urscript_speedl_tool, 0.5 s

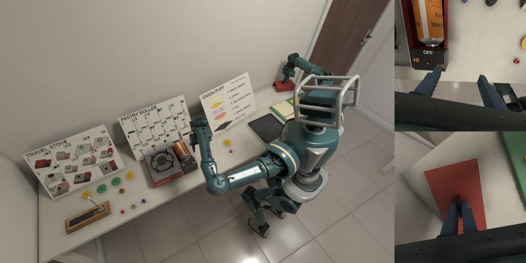R 664 1034 1379, -1 100 0, 14 0 -99, 10. L -24 939 674, -1 100 1, 96 1 28, 69. Base. Camera 1101, -4 76 65, 100 5 0

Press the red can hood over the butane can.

speedl(in_tool([-0.005, 0.009, -0.058, 0.00, 0.00, 0.00]), a=5) # right
rq_move(255) # right
speedl(in_tool([0.000, 0.000, 0.000, 0.00, 0.00, 0.00]), a=5) # left
rq_move(95) # left
set_base([0.000, 0.000, 0.000])
